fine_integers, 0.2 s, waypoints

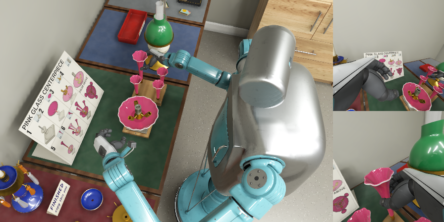R 479 -427 163, 74 28 -61, 36 -93 1, 23, tips 14 26 124, 24 65 126, 6 64 125. L 496 61 346, -23 -73 -65, -96 29 0, 40, tips 15 -19 125, 24 -74 126, 6 -75 125. Base. Camera 307 537 1308, 2 -53 -85, -100 -9 4
47873,-42723,16267,-26380,-4997,-13007,2345,1447,2599,12443,2391,6476,12570,611,6412,12514,49587,6052,34641,14068,-19004,6468,4042,1500,-1904,12457,2365,-7433,12551,609,-7459,12505,0,0,0

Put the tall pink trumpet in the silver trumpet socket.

47877,-42728,18099,-26378,-5008,-13001,637,1647,3799,12143,2272,5732,12371,611,6012,12314,49639,6071,34686,14069,-19005,6467,4025,1492,-1945,12475,2365,-7453,12551,610,-7498,12508,26,-38,5
